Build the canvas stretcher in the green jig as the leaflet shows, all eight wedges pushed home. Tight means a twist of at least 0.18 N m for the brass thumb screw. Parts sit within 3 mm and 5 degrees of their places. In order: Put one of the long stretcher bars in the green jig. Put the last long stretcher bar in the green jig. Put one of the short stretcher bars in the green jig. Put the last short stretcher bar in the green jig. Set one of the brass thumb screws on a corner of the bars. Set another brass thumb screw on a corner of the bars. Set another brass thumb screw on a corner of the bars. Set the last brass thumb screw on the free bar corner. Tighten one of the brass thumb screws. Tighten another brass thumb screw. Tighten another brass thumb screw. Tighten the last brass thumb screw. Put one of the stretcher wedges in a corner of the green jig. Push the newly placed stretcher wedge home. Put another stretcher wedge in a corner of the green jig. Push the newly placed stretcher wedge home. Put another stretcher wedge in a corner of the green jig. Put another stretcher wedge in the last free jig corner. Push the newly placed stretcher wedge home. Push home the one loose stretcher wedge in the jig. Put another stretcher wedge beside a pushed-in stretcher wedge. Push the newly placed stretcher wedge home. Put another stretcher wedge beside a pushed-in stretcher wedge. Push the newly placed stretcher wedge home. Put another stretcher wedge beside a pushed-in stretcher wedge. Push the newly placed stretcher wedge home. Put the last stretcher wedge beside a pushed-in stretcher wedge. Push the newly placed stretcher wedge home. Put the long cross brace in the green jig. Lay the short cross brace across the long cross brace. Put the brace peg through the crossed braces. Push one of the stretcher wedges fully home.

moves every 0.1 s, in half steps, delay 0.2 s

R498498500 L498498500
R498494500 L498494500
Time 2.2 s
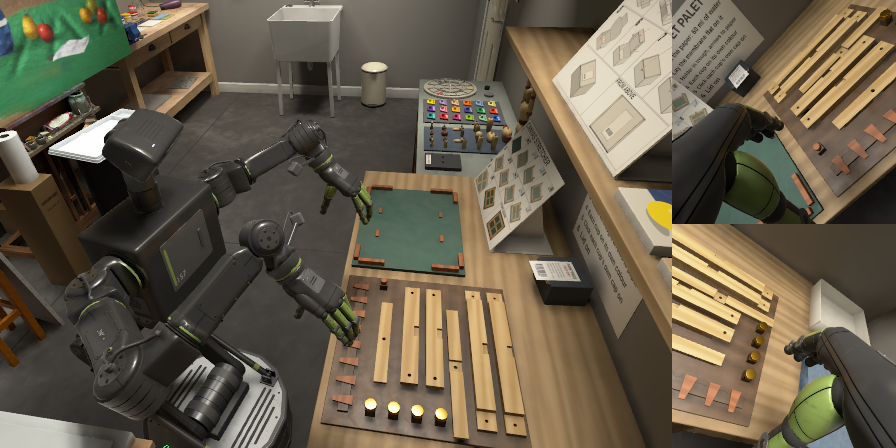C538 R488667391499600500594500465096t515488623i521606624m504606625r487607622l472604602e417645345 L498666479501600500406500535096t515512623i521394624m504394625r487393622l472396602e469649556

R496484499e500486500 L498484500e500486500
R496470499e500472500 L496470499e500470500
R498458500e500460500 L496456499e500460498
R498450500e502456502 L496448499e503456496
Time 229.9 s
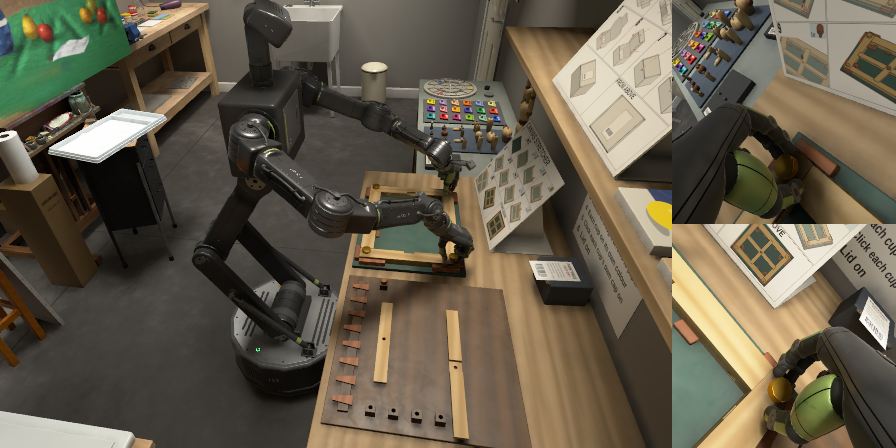C538 R577717494500600500596500529031t515524624i524570625m506570625r490541563l478539557e489646453 L592716583499600500455500411027t515473624i523432625m506430625r490458559l478459553e526661612

R498496502500498500500r500500501 L496498501500498500500
Rr500500501 Lm499505498
Lm499505498
Rt500504500i500495500m501495500 Lt500498501i500503500m500501500r500501507l501501506
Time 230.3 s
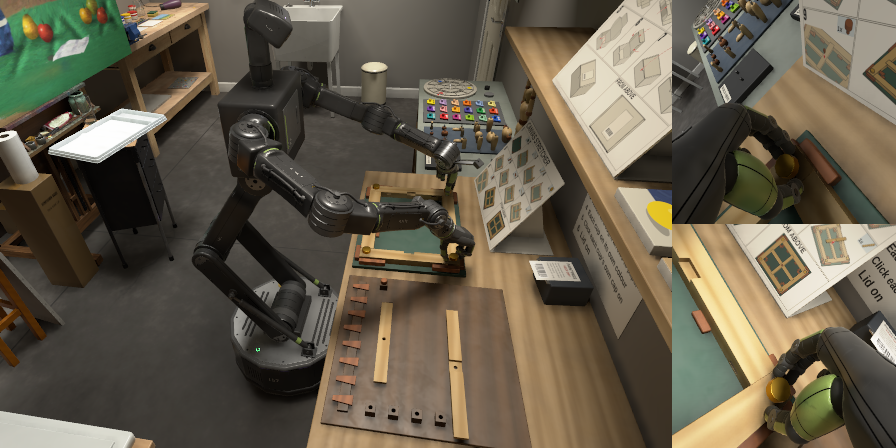C538 R577717493500600501592500539031t515524624i524570625m506570625r490541566l479539560e489645453 L592716583499600500466500406027t515473623i523432625m507430625r490459560l478460554e526660609

R498498502500506500500 L496498499500508500500m500499501
R498498502500512500500t500504500i500495500m500495500 L494498499500512500500t500498501i500499501r500501505
R496498501500514500500t500503501i500501500m500500499 L496498499500514502500i500499500
R496498501500514500500t500503500 L496498499500514502500t500496499i500503499m500503499r500500499l500500499
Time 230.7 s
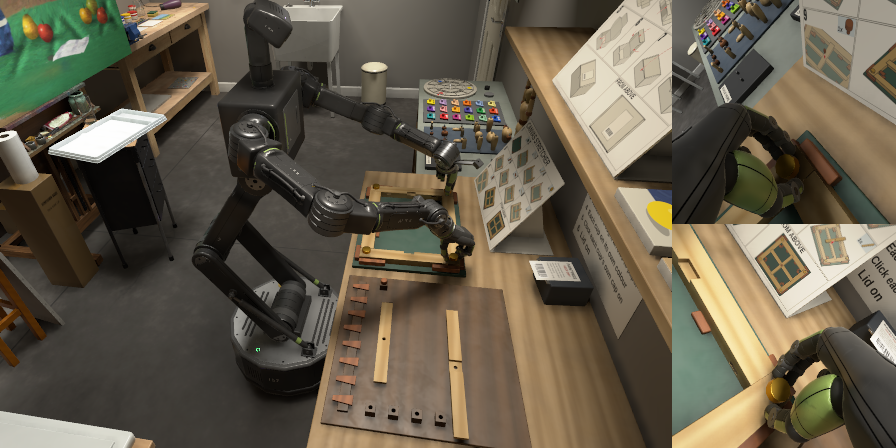C538 R578717494500600501593500536025t515528624i524567626m507567626r490540566l479539560e490645453 L592716582499600500463500407026t515472624i524432625m506429625r490460566l479461559e526661611

R496498501498514500500t500501499i500497499m500497499 L496498501500514500500t501489496i499507498m500507498r500500497l500500497
R498498502498514500500t501506498i499493499m500493499r500500498l500500498 L496498501500514500500t501482493i499511497m500511496l501500497
R498498502500514500500t501512496i499490498m499490497r500500497 L496498499500514500500t501484494r500500497l501499497
R496498501500518500500t501514496i499491498m499491497l501500497 L496498499500520500500i499510497r500500497l501499497
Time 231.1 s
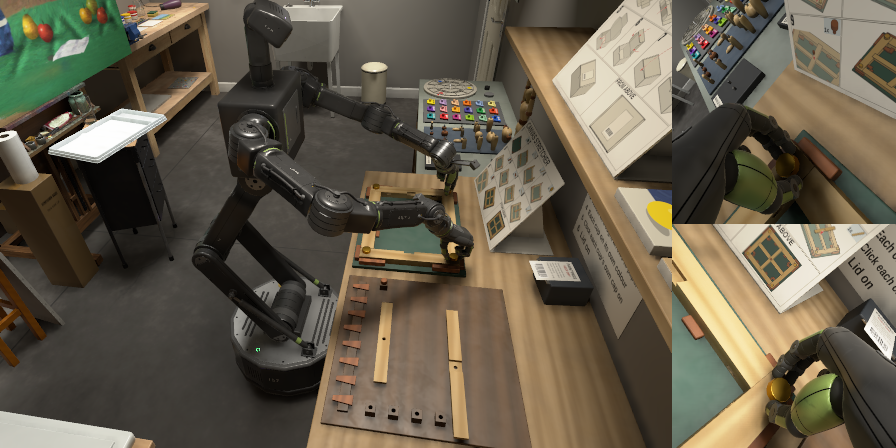C538 R577717494500600500597500526022t515530624i524567625m507567625r490540566l479539560e490645453 L592716583499600501453500412020t516466623i524433625m506430625r490460564l478461558e526661614

R496500501500544502500t502516495i499491497m499491496r500500497e502526511 L496496499498546500500m500510497e498500551
R498500502500572502500t502517494i498490497m500490496r500500497l501501497 L496496501498574500500r500500497l500500498
R497498504500590500500t503518494i498489497m500490496 L496496501500594500500l500500498
R499498504498602500500r500500497l500500498 L496498501500608500500t501486495r500499497l500500498e485486599
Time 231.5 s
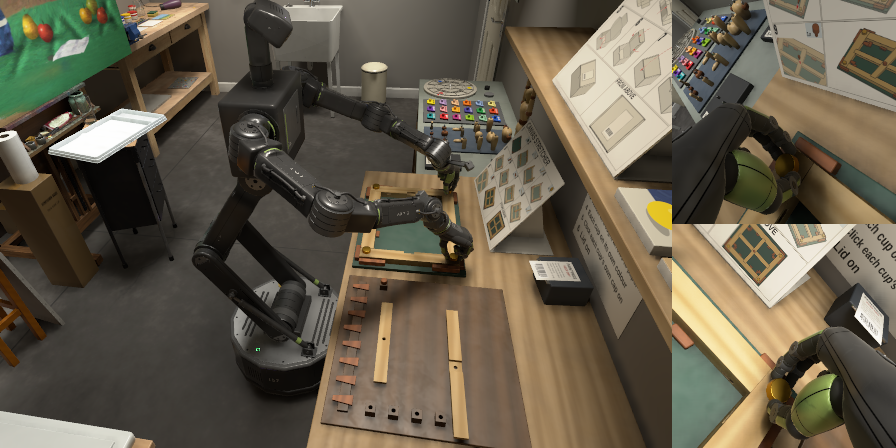C538 R578717494499600501600501501019t515531623i525565625m506565625r490540562l479539557e490649455 L591716583499600501432500427018t516465623i524434625m506431625r490460561l479460555e525662626

R502498502498608500500l500500498 L493498503498614500500
R502498502500608500500i498490497r500501497l500500498 L493498503498614502500r500499498l500499498
R500498502500602500500 L496498501498606500500e488468561
R500498500500586500500r500501498l500501498 L498498500498590500500
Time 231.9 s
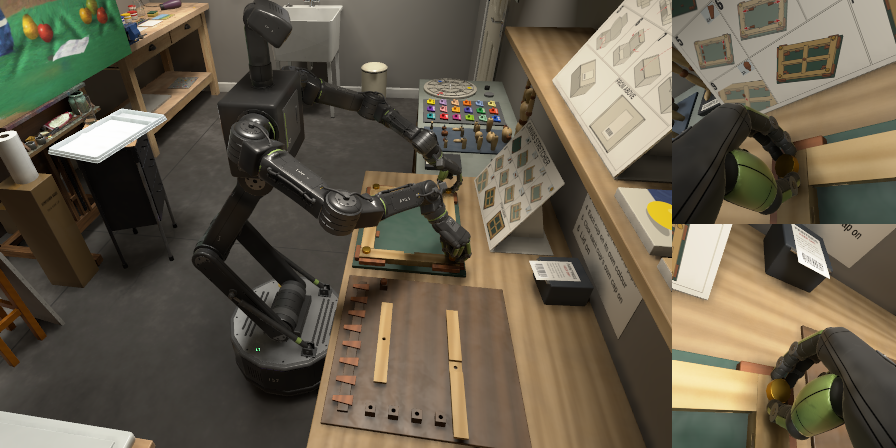C538 R578717494500600500574500432019t515531624i524564625m506565625r490540559l479540554e499654468 L591716583500600502400500499018t515466623i524434624m506431625r490459558l479460553e521658646

R500498500500572500500 L498498500500576500500i498508498r500499499l500499499
R500498500500564500500 L498496500500566500500
R500498500500540502500m500491497r500501499l500501499 L498496498498542500500
R498498500500514502500 L498496498498516498500t502484495m500508497r499499499
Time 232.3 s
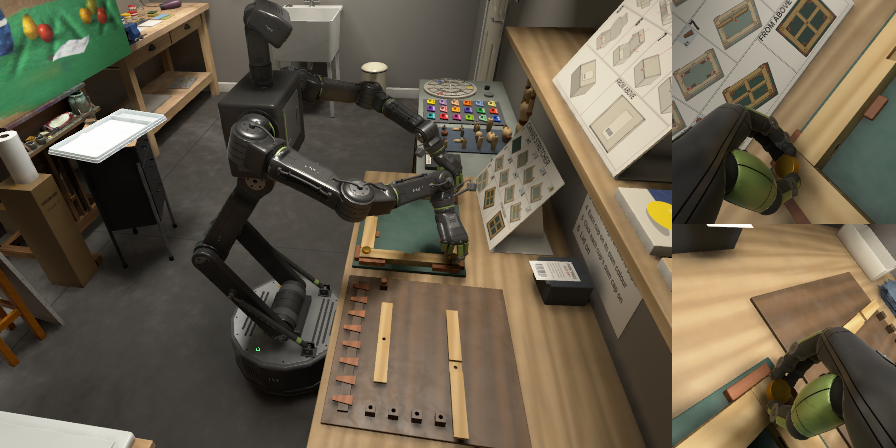C538 R578717494501600499521499402019t514531624i524564625m506565625r490541557l478541552e506656485 L591716584500600502419499559018t515466623i523435624m506432625r490458557l478458551e520653652

R498498500500502500500
hold
Rt503515495i498492497m500492497r500501499 Lt501487496i499506499m500506498
R498498500500492500500t501506498i499497499m500497499r500501500 L499496496500494500500t500495498i500502499m500502499
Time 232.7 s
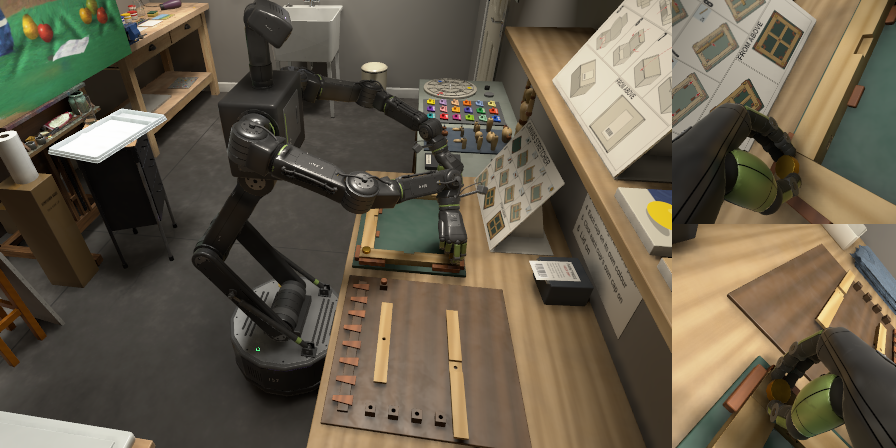C538 R579717494500600499508499400019t514531624i524564625m506565625r490542556l478542551e507656488 L591716584501600501428500569018t516467623i523435625m506432625r490457556l478458551e520653652

R498498500500482500500t500499500i500501500m500501500r500499500 L497498495500484500500t500501500i500499500m500499500
R498498500502462498500t500497500i500503500m500503500r500499500e488496457 L497498495500462500500t500503500i500497500m500497500
R496498499502442498500t500496500i500504500m500504500 L497498495500438502500
R494498497500428500500 L497498495500422500500
